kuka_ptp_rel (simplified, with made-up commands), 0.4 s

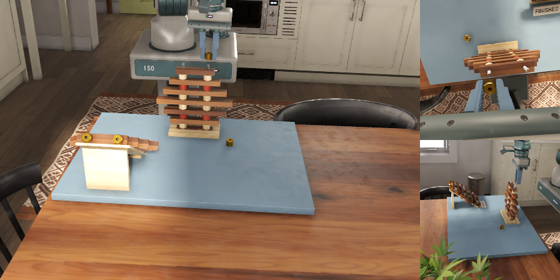R joints -9 8 14 127 -4 45 -151, 411 133 1012, 0 -1 -100, -6 -100 1, 20. Torso joints 536. Camera 1604 166 1402, -88 -2 -48, -3 100 3

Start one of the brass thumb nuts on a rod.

PTP_REL {A1 0.27, A2 1.16, A3 -0.26, A4 -1.39, A5 -0.28, A6 0.25, A7 -0.38}
GRIP(0.3)
